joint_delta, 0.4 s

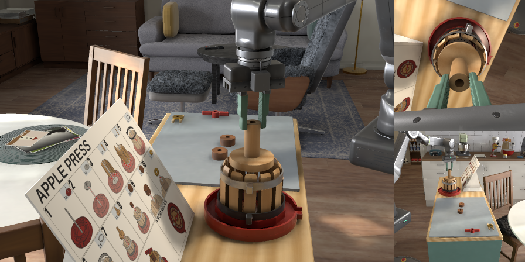R joints -82 47 53 0 80 121, 209 612 219, 0 0 -100, -63 -77 0, 29. Torso joints 506. Base. Camera -258 1418 561, 56 -74 -36, -80 -60 -1

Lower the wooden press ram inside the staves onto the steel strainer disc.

R500528544500428499471 B500500500
